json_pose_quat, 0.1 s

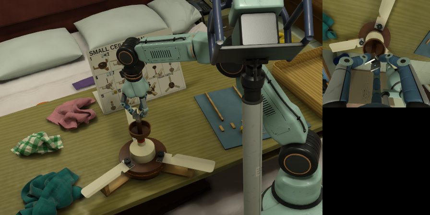R 404 371 283, -2 -1 -100, -37 -93 2, 25, tips 0 -22 147, 14 8 144, -20 13 146. Base. Camera -707 728 1290, 70 -28 -65, -42 -91 -6
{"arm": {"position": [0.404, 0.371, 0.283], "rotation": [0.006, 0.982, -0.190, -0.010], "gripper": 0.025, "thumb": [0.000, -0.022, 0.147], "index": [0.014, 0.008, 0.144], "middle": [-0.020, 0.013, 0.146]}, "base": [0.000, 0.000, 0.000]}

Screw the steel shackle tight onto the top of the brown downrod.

{"arm": {"position": [0.402, 0.369, 0.281], "rotation": [0.008, 0.957, -0.288, -0.011], "gripper": 0.010, "thumb": [0.000, -0.017, 0.145], "middle": [-0.015, 0.005, 0.143]}}
